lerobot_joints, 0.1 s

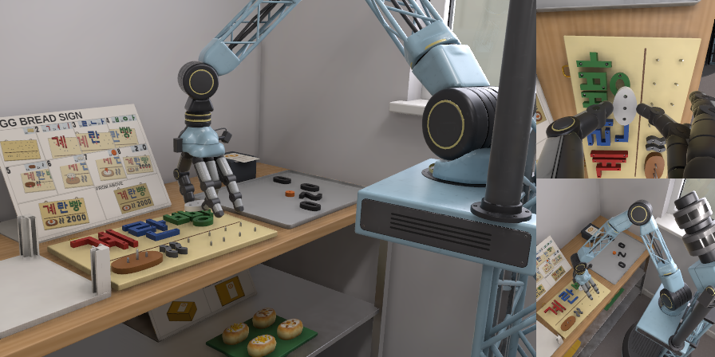R joints 25 42 49 115 -47 45 -118, 632 129 87, 0 -1 -100, -99 17 0, 38, tips 0 -33 176, 30 108 169, 0 28 178, -30 110 169. Torso joints 531. Camera -266 1140 490, 55 -80 -25, -82 -58 3
{"j1.pos": 25.4, "j2.pos": 42.3, "j3.pos": 49.4, "j4.pos": 115.2, "j5.pos": -47.0, "j6.pos": 44.9, "j7.pos": -117.6, "grip.pos": 25, "thumb_x.pos": 0.0, "thumb_y.pos": -32.8, "thumb_z.pos": 175.6, "index_x.pos": 30.3, "index_y.pos": 108.3, "index_z.pos": 169.3, "middle_x.pos": 0.0, "middle_y.pos": 28.4, "middle_z.pos": 178.1, "ring_x.pos": -30.3, "ring_y.pos": 109.9, "ring_z.pos": 168.9, "t1.pos": 530.6}

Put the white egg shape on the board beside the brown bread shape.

{"j1.pos": 18.9, "j2.pos": 42.7, "j3.pos": 49.5, "j4.pos": 114.6, "j5.pos": -46.2, "j6.pos": 44.9, "j7.pos": -112.4, "grip.pos": 15, "thumb_x.pos": 0.0, "thumb_y.pos": -29.1, "thumb_z.pos": 174.9, "index_x.pos": 30.3, "index_y.pos": 108.0, "index_z.pos": 169.5, "middle_x.pos": 0.0, "middle_y.pos": 22.6, "middle_z.pos": 176.9, "ring_x.pos": -30.3, "ring_y.pos": 115.5, "ring_z.pos": 164.0, "t1.pos": 530.6}
